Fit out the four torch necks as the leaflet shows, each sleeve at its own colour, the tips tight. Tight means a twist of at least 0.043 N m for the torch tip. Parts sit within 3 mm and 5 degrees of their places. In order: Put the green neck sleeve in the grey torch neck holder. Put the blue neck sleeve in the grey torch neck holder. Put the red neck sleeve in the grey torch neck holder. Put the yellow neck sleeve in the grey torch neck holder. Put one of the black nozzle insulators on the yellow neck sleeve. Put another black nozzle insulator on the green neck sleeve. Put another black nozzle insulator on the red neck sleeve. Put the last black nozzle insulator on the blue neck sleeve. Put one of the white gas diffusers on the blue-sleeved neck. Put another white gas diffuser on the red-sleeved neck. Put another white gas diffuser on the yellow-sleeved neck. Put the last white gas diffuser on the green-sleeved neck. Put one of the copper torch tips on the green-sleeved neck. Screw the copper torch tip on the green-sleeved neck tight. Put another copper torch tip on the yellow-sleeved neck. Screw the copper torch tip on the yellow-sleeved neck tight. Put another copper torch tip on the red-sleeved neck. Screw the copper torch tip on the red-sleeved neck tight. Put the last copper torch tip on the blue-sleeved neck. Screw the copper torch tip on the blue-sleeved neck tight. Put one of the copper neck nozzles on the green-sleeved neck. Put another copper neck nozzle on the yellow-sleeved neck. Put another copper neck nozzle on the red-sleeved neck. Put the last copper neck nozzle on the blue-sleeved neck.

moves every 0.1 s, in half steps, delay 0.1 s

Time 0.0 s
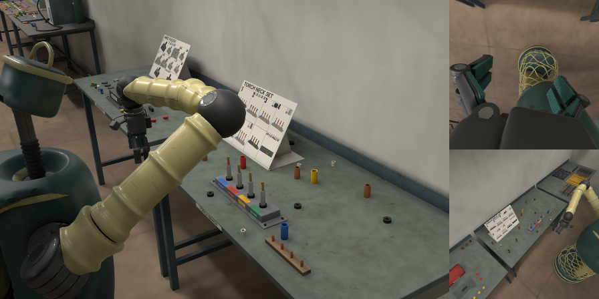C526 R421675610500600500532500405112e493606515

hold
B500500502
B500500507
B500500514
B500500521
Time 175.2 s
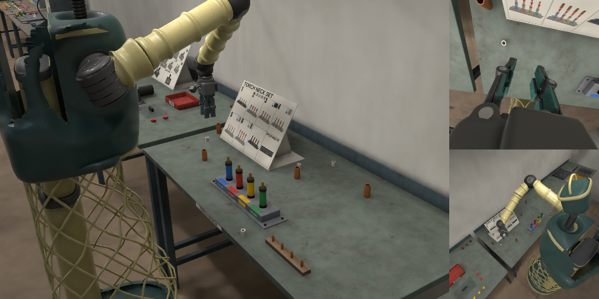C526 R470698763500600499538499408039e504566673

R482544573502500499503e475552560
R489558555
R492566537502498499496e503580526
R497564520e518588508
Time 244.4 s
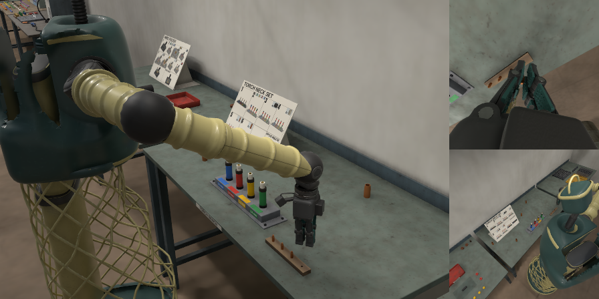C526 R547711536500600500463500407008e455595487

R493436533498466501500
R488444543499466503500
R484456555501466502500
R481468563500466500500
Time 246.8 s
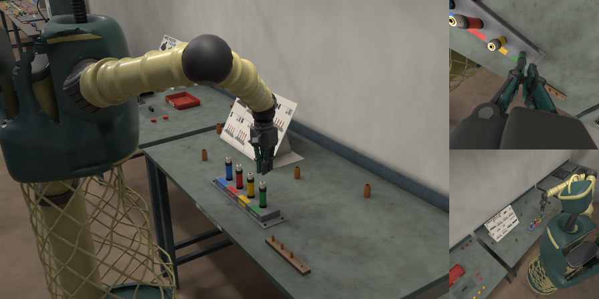C526 R524695615500600499575499434008e487574519

R496520508
R498518505
R501514502
R500510500
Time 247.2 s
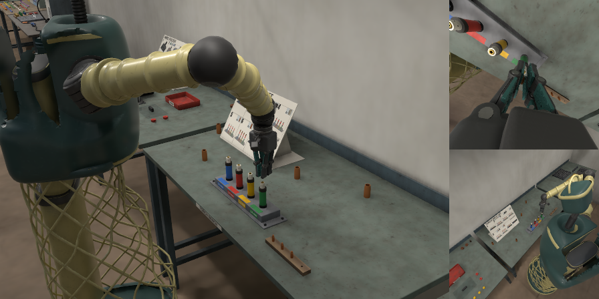C526 R524699616500600500575500434008e490576521

R500506500
R499504503
R499502503
hold
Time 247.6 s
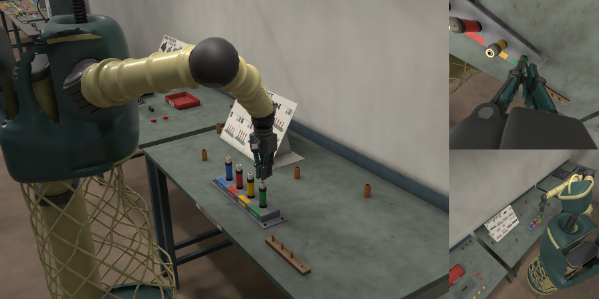C526 R524701616500600500575500434008e491577522

hold
R500502500
R500502500500498500500
R500502500
R500502500
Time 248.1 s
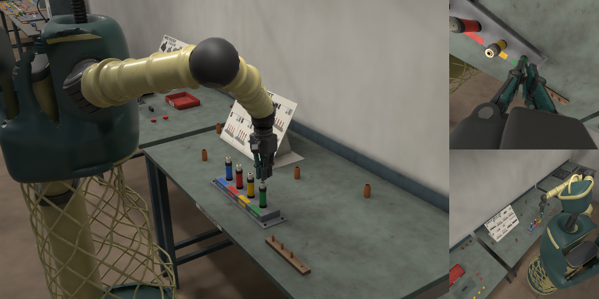C526 R524701616500600500575500434008e491577522

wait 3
R498500501
hold
R500502500
hold
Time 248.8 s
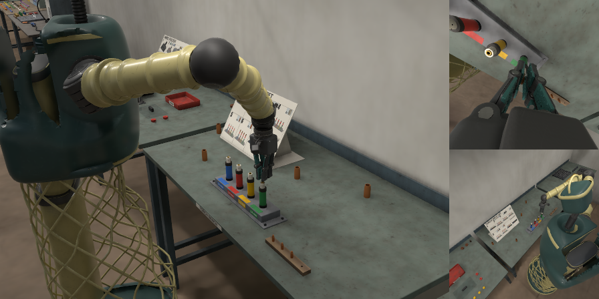C526 R524702616500600500575500434008e491577522

hold
R499500503
R499502503
hold
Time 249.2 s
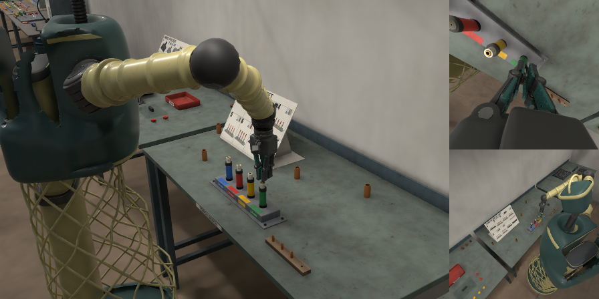C526 R524702616500600500575500434008e491577522

hold
R500500500
R500502500
hold
hold
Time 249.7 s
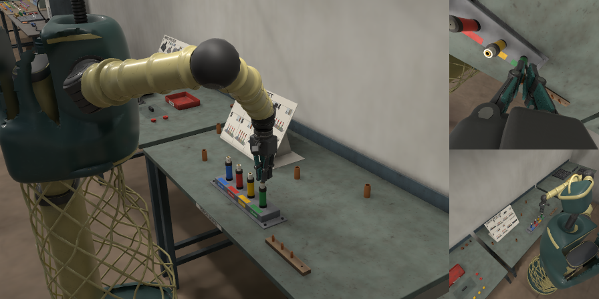C526 R524703616500600500575500434009e491578522

R500500500
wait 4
R501500497500516500500
R501500497500532500500
R501500497500536500500
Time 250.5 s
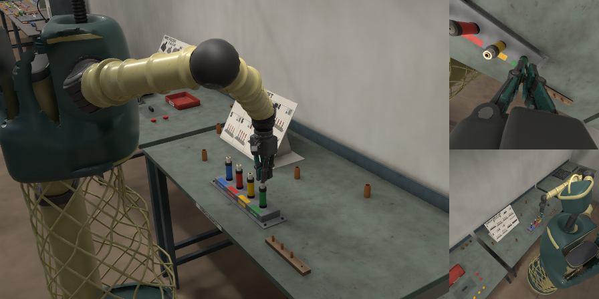C526 R524703616500600500569500428008e491578522

R501500497500536500500
R501500497500536500500
R501500497500536500500
R501500497500536500500
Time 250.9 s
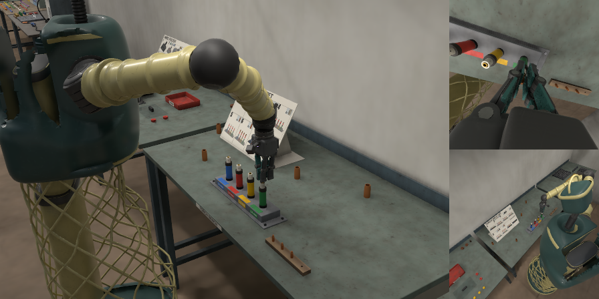C526 R525703615500600500547500412008e491578522

R500500496500536500500
R500500496500536500500
R500500496498536501500
R500500496498536501500
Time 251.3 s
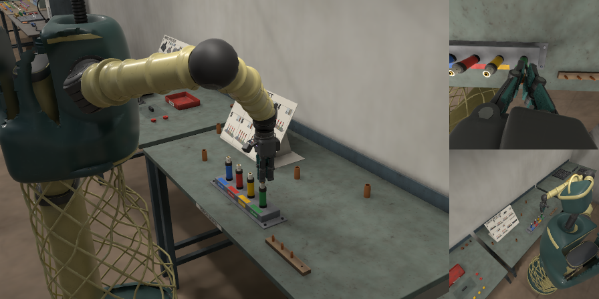C526 R525703614500600500520500402008e490577521

R500500496500536500500
R500500496500536500500e497506492
R500500496500534500500
R500500496500534500500
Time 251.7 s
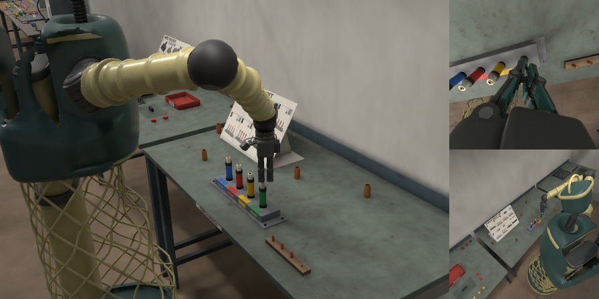C526 R525703614500600500493500400008e490578520

R499500496497536499500
R499500496497536499500
R498500494500536500500
R498500494500536500500
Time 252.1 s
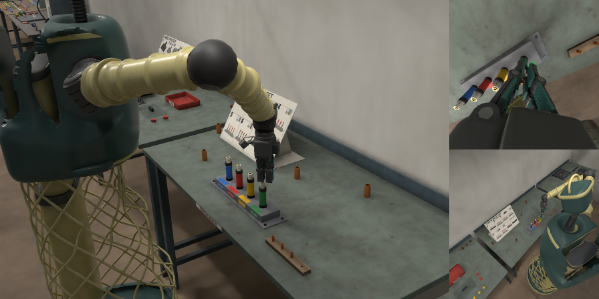C526 R525703613500600500466500406008e490578520

R498500494500536500500
R498500494500536500500
R499500496498534501500
R499500496498534501500e499504496
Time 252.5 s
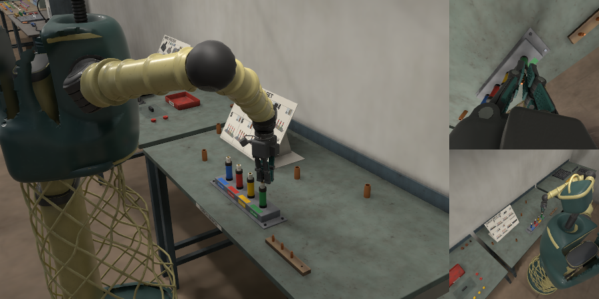C526 R524703612500600501441501420009e489578519

R497500497500536500500
R496500495500536500500
R496500495498534501500
R497500497498536501500
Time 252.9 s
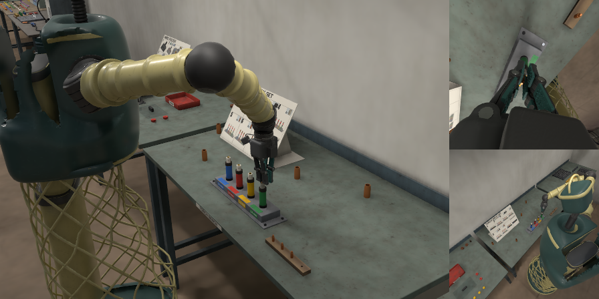C526 R524703612500600501421500439009e488579518

R497500497500536500500
R497500497500536500500
R497500497498532501500
R497500497498520501500
